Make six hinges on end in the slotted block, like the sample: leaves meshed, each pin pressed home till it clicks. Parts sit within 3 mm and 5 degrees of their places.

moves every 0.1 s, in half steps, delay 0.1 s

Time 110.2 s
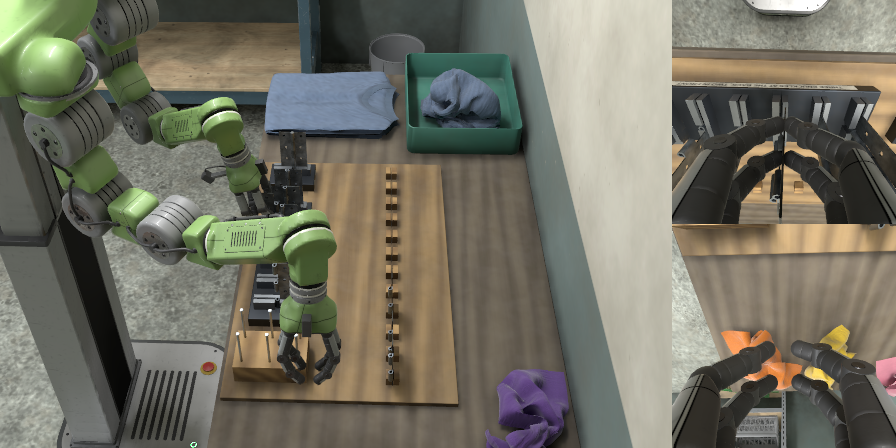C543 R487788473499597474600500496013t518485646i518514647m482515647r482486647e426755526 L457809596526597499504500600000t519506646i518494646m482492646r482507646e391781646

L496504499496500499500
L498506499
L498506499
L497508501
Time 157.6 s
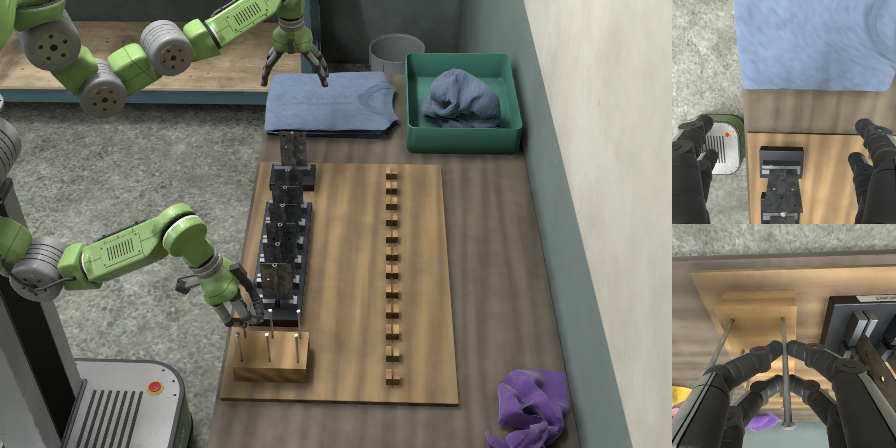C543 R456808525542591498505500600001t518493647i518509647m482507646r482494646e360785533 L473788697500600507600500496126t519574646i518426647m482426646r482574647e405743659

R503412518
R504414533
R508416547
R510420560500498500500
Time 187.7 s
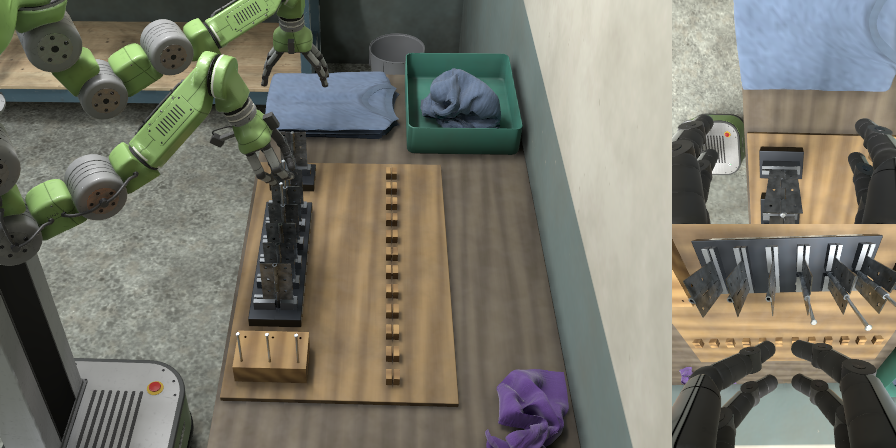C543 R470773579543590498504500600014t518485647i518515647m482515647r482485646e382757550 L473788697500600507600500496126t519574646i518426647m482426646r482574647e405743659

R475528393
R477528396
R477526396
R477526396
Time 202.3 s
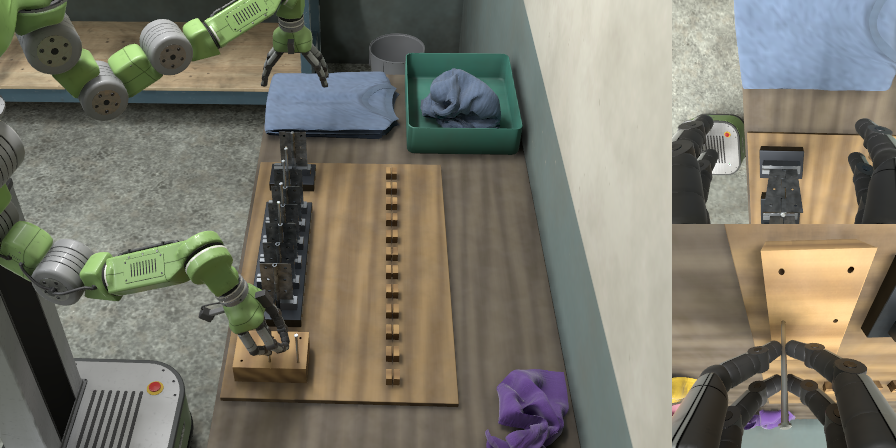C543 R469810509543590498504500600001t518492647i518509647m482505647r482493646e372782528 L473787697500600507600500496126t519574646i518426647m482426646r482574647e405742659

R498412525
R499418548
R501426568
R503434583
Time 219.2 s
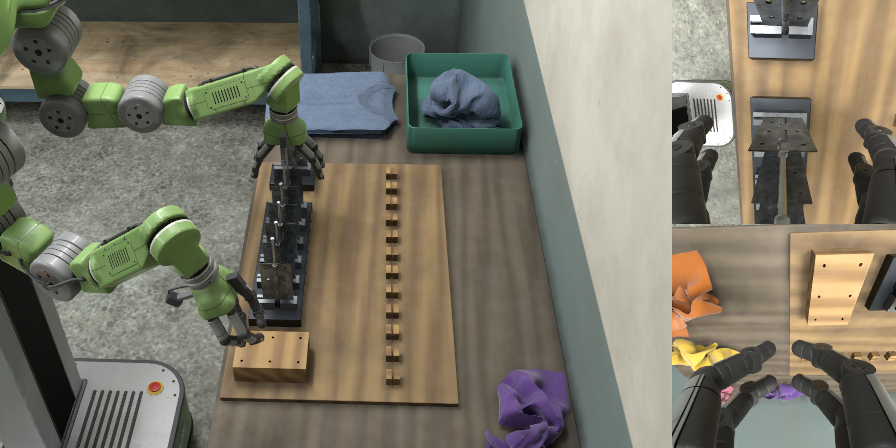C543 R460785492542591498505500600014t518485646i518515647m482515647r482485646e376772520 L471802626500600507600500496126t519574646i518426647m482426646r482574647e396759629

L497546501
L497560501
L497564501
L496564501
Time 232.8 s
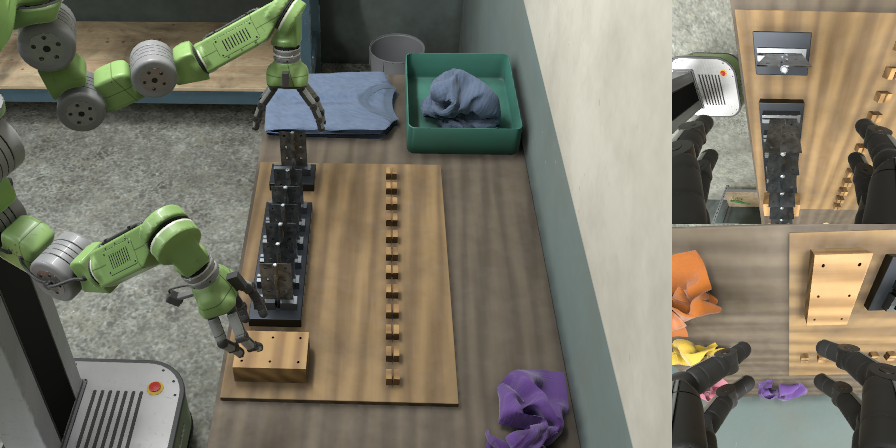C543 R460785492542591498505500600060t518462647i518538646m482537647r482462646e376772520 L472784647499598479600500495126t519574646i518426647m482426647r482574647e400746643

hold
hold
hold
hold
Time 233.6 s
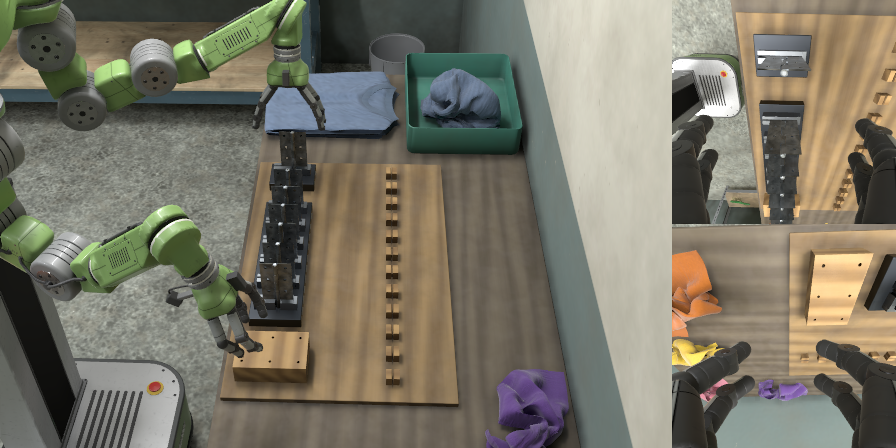C543 R460785492542591498505500600060t518462647i518538646m482537647r482462646e376772520 L472784647499598479600500495126t519574646i518426647m482426647r482574647e400746643

hold
hold
hold
hold
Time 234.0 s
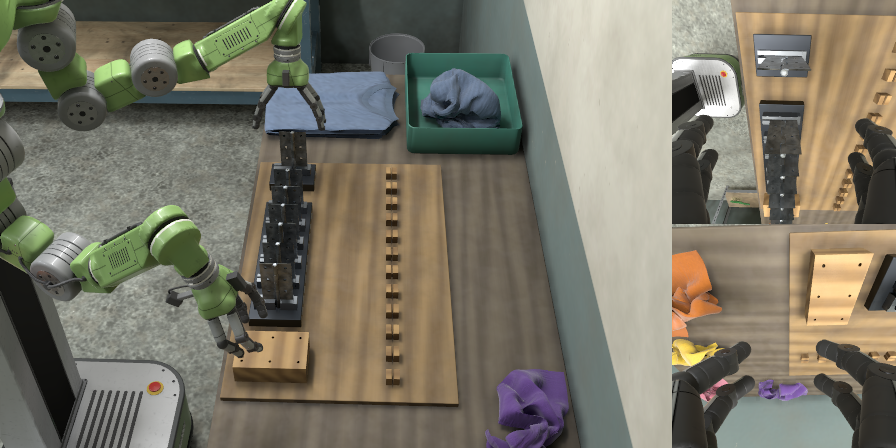C543 R460785492542591498505500600060t518462647i518538646m482537647r482462646e376772520 L472784647499598479600500495126t519574646i518426647m482426647r482574647e400746643

done
